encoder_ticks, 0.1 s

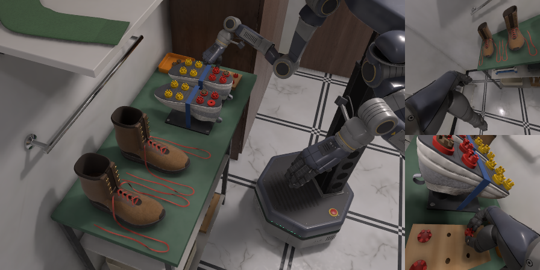R joints -2 22 51 89 18 -90 -69, 458 -360 46, 0 0 -100, 93 37 0, 16, tips 15 30 124, 24 62 126, 7 61 125, -10 40 61, -21 40 55. L joints 89 70 -51 105 74 -95 3, 403 441 333, 0 0 -100, -100 0 0, 96, tips 15 12 123, 21 -106 124, 4 -106 125, -13 -107 122, -28 -104 102. Torso joints 631. Base. Camera 825 924 1144, -16 -63 -76, -97 23 1
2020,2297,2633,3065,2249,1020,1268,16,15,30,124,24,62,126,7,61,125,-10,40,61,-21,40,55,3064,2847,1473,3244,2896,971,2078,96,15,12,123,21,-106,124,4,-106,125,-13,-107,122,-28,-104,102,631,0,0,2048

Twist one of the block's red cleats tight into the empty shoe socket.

2039,2338,2612,3118,2224,940,1296,1,17,43,121,23,54,124,6,55,123,-10,40,59,-21,40,53,3064,2847,1473,3244,2896,971,2078,96,15,12,123,21,-106,124,4,-106,125,-13,-107,122,-28,-104,102,631,0,0,2048
